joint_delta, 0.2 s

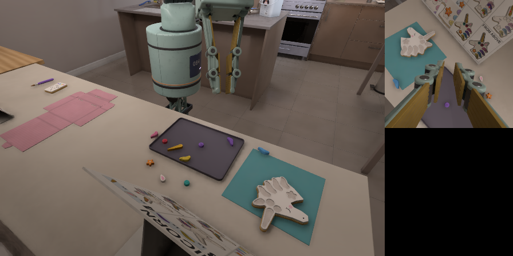R joints 44 26 134 31 -15 -26, 509 -524 262, 29 -46 -84, -78 -62 7, 21. Torso joints 224. Camera 677 -951 486, -40 67 -62, 86 51 0

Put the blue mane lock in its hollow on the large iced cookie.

R484516507403475511500
